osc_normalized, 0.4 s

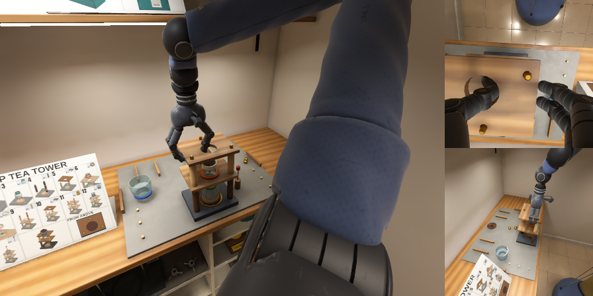R 465 -557 1099, 1 -1 -100, 58 82 -1, 65, tips 0 -45 176, 15 42 178, -15 42 178. Base. Head -62 32. Camera 95 -88 1483, 40 -75 -53, -88 -47 0

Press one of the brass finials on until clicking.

[0.084, -0.008, 0.211, 0.002, -0.003, 0.093, -0.08, 0.000, -0.041, 0.001, 0.000, 0.045, 0.000, 0.000, 0.045, 0.000, 0.000, 0.000, 0.000, 0.000, 0.000]
